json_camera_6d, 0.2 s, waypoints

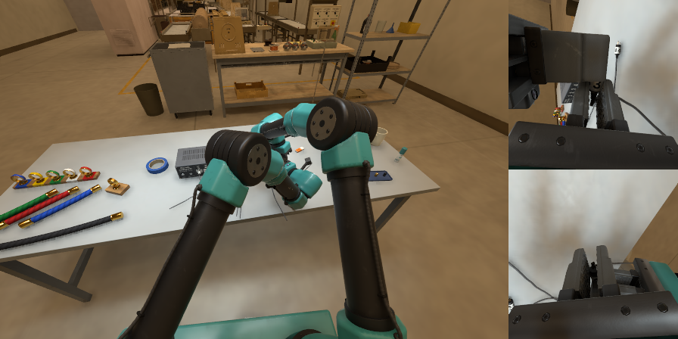R 132 -35 875, 30 76 57, 74 20 -64, 12. L 108 -6 855, -49 -31 81, 26 84 48, 13. Camera 1506, 0 -72 -69
{"right": {"position": [0.132, -0.035, 0.875], "rotation": [0.604, -0.616, 0.506, 0.740, 0.196, -0.644], "gripper": 0.012}, "left": {"position": [0.108, -0.006, 0.855], "rotation": [0.834, -0.442, 0.331, 0.255, 0.840, 0.479], "gripper": 0.013}}

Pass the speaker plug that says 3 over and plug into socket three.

{"right": {"position": [0.132, -0.035, 0.875], "rotation": [0.603, -0.616, 0.507, 0.740, 0.195, -0.644], "gripper": 0.000}, "left": {"position": [0.108, -0.006, 0.855], "rotation": [0.835, -0.440, 0.329, 0.254, 0.840, 0.479], "gripper": 0.000}}
